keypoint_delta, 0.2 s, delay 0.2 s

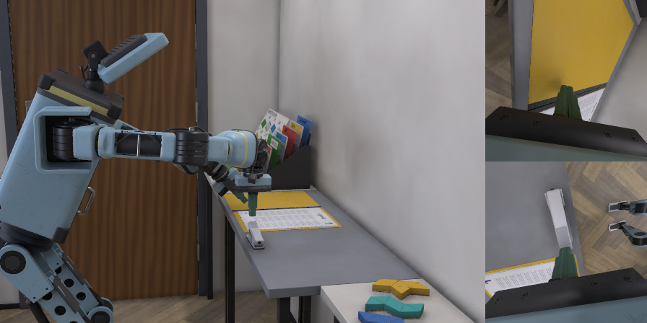R 34 556 1790, -1 100 -1, -98 -1 -18, 0. L 8 608 2124, 65 75 12, 74 -66 13, 0. Base. Camera 641, 0 21 98, 100 -1 0

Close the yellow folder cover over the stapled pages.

R500500500504500501496500499 L510517506498501500491507499
